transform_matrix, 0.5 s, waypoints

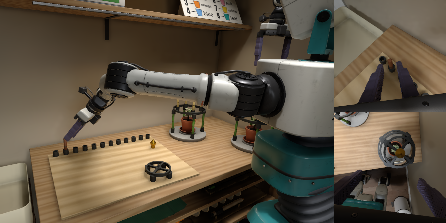R 440 -160 431, 0 0 -100, 0 -100 0, 128. L 542 706 98, 27 59 -76, 91 -42 0, 30. Base. Camera -413 571 483, 92 -28 -28, -28 -96 5
right matrix: 1.000 0.000 0.000 0.440 0.000 -1.000 0.000 -0.160 0.000 0.000 -1.000 0.431; gripper: 0.128
left matrix: 0.317 0.910 0.268 0.542 0.696 -0.415 0.586 0.706 0.644 0.001 -0.765 0.098; gripper: 0.030
base: 0.000 0.000 0.000

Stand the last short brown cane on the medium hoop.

left matrix: 0.317 0.910 0.268 0.554 0.696 -0.415 0.586 0.733 0.644 0.001 -0.765 0.065
